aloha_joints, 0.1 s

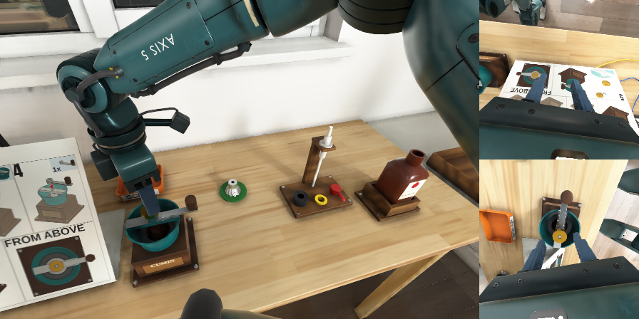R joints 128 -13 -122 81 -41 64 132, 393 118 187, 0 1 -100, -87 -49 0, 54. L joints 114 96 -95 131 -80 106 -144, 282 386 209, 0 0 -100, 0 100 0, 48. Torso joints 383. Base. Head -8 41. Camera 113 -11 500, 75 -10 -66, -14 -99 0
[1.991, 1.680, -1.659, 2.281, -1.388, 1.848, -2.513, 0.44, 2.227, -0.232, -2.126, 1.408, -0.721, 1.118, 2.300, 0.49, 0.383, 0.000, 0.000, 0.000, -0.137, 0.715]

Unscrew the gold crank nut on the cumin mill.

[1.992, 1.681, -1.658, 2.282, -1.388, 1.848, -2.514, 0.44, 2.158, -0.232, -2.111, 1.418, -0.804, 1.099, 2.351, 0.40, 0.383, 0.000, 0.000, 0.000, -0.137, 0.715]
